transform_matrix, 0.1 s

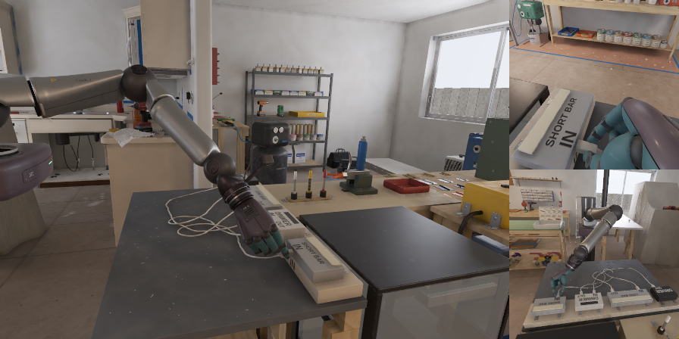R 689 -227 50, 55 -3 -83, -5 -100 0, 1, tips 13 36 123, 16 59 126, 7 45 63, -10 43 56, -22 42 51. Base. Camera 448 -810 394, 27 93 -25, 96 -27 3
matrix: 0.832 -0.047 0.552 0.689 -0.037 -0.999 -0.029 -0.227 0.553 0.004 -0.833 0.050; gripper: 0.001; thumb: 0.013 0.036 0.123; index: 0.016 0.059 0.126; middle: 0.007 0.045 0.063; ring: -0.010 0.043 0.056; little: -0.022 0.042 0.051
base: 0.000 0.000 0.000

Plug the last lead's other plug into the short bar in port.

matrix: 0.831 -0.043 0.555 0.686 -0.034 -0.999 -0.026 -0.228 0.556 0.002 -0.831 0.050; gripper: 0.000; thumb: 0.018 0.064 0.111; index: 0.022 0.027 0.110; middle: 0.007 0.045 0.062; ring: -0.011 0.043 0.056; little: -0.021 0.042 0.051
